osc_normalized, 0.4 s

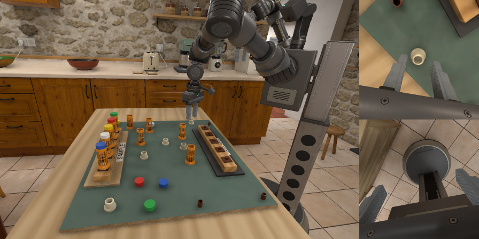R 317 15 1144, 0 0 -100, 0 -100 0, 110. L 371 440 900, 0 0 -100, 8 100 0, 38. Base. Camera -49 1160 1222, 52 -76 -38, -82 -58 5

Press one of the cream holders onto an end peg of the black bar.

[0.000, 0.000, 0.000, 0.000, 0.000, 0.000, -1.00, -0.003, -0.005, -0.151, 0.000, 0.000, 0.000, 0.31, 0.000, 0.000, 0.000]
